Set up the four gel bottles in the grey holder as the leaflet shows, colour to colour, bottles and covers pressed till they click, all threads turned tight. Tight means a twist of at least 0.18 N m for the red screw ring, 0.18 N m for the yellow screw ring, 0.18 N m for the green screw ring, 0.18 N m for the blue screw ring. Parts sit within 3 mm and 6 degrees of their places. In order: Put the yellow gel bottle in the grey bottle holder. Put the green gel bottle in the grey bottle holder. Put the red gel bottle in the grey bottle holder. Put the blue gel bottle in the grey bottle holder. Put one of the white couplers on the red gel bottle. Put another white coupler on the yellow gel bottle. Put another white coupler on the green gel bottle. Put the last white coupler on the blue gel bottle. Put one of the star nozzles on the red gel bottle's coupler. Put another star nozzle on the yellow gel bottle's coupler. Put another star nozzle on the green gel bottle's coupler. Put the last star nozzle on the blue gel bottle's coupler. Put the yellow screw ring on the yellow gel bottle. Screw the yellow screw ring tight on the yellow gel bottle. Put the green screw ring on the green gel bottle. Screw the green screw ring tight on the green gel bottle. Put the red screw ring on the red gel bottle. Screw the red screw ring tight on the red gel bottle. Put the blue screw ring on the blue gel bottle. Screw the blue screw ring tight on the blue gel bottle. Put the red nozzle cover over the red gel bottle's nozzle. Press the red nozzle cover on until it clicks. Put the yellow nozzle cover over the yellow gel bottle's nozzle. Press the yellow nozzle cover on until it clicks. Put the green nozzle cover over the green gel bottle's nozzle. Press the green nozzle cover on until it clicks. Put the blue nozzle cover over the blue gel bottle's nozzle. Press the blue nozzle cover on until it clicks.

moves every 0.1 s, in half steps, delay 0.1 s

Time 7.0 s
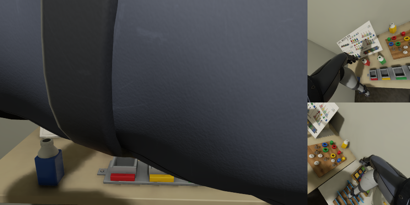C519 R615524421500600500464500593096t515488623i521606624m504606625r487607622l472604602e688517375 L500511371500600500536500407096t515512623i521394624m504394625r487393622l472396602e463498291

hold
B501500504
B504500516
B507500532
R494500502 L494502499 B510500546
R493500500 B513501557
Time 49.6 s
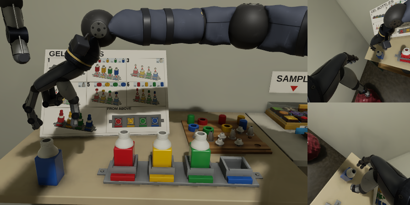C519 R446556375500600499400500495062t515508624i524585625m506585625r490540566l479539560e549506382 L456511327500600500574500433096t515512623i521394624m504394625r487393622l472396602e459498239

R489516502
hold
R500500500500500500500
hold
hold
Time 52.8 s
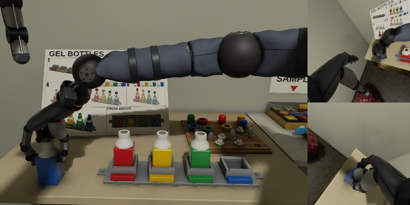C519 R443576375500600500400500497040t515518625i524574625m506573625r490540565l479539559e546518378 L456511327500600500574500433096t515512623i521394624m504394625r487393622l472396602e459498239

Rm499482493r500500497
Rt504537487i498478494m499480493r500500497l501500497
Rr500500497
Rr500500497l500500498
Rr500500497l500500498
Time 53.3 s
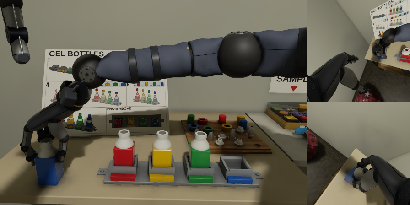C519 R443576375500600500400500497037t515520624i524573625m506572625r490540560l479539555e546518378 L456511327500600500574500433096t515512623i521394624m504394625r487393622l472396602e459498239

hold
R500488500i497479494r500501498l500501498
R500466500
R511442498500496500500
R528424492502490499500r499501499l500501499
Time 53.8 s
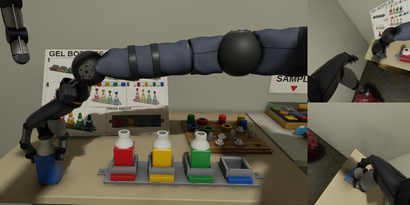C519 R443572375500600500400500497037t515520624i524573625m506572625r491541557l479540552e547514380 L456511327500600500574500433096t515512623i521394624m504394625r487393622l472396602e459498239

R550428485502482499500
R571448478500472500500e561468570
R588468474498464501500r500502499l500501499e568480573
R593476471498462501500e567486564
R595480470499462498500
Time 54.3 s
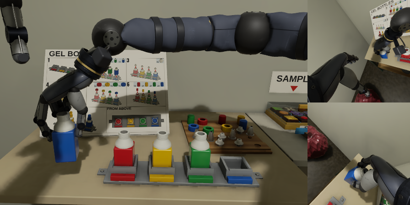C519 R461557370499600500404499474037t515520624i524573625m506572625r490542556l478542551e563506397 L456511327500600500574500433096t515512623i521394624m504394625r487393622l472396602e459498239

R595480470499462498500
R594480476499462498500
R594480480499462498500
R594480487499462498500e558500532
R594480492499462498500e562500529
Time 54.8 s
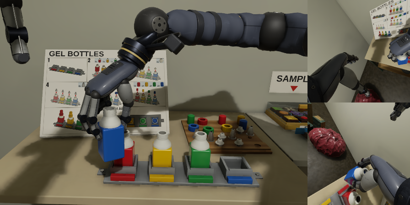C519 R486552363499600501418500442037t515520624i524573625m506572625r490543556l478542551e580507408 L456511327500600500574500433096t515512623i521394624m504394625r487393622l472396602e459498239

R594480499499462498500e565504527
R596482505499462498500e566510524
R596482512499462498500e562508519
R596480519499462498500e563504517
R595480527499462498500e566506515
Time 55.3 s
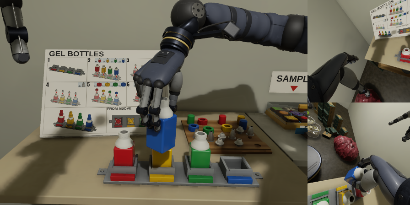C519 R512547364499600501443500418037t515520624i524573625m506572625r490543556l478542551e598508415 L456511327500600500574500433096t515512623i521394624m504394625r487393622l472396602e459499239

R594480532499462498500e567506512
R596482536499462498500e569502508
R596482538499462498500
R593490538499464498500
R590502537499464498500
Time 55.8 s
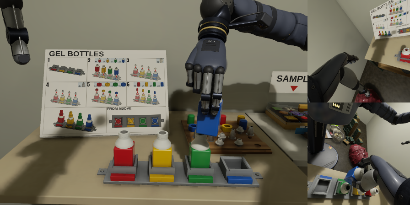C519 R535542373499600501471500404037t515520624i524573625m506572625r490543556l478542551e613509417 L456511327500600500574500433096t515512623i521394624m504394625r487393622l472396602e459498239

R577526531499468498500
R557552523499476498500
R535570513501486497500e528522496
R516574506e519520497
R504566502500498500500e508522497
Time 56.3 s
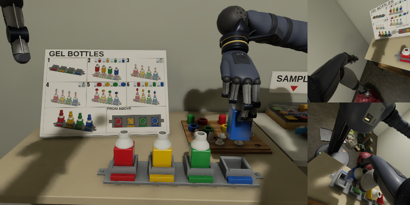C519 R553554380500600500496500400037t515520624i524573625m506572625r490543556l478542551e628515416 L456511327500600500574500433096t515512623i521394624m504394625r487393622l472396602e459498239

R500550500e499516498
R500530500
hold
hold
R500498500
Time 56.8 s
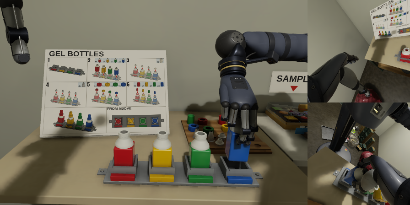C519 R554564380500600500496500400038t515519625i524573625m506572625r490543556l478542551e628517415 L456511327500600500574500433096t515512623i521394624m504394625r487393622l472396602e459498239

hold
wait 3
R500510496502500499500
R498522494503498498500
R500528496
R499530498
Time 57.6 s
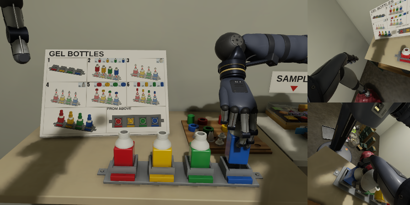C519 R553566380501600502497502400038t515519625i524573625m506572625r490543556l478542551e627518416 L456511327500600500574500433096t515512623i521394624m504394625r487393622l472396602e459498239

R500530500
R501528502
R501524502
R500518500
R500516500
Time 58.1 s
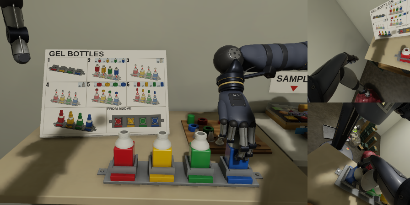C519 R554574379501600501498501400039t514519624i524573625m506572625r490543556l478542551e627521415 L456511327500600500574500433096t515512623i521394624m504394625r487393622l472396602e459498239

R500520500
R499524503
R499526503
R499526503
R499526503
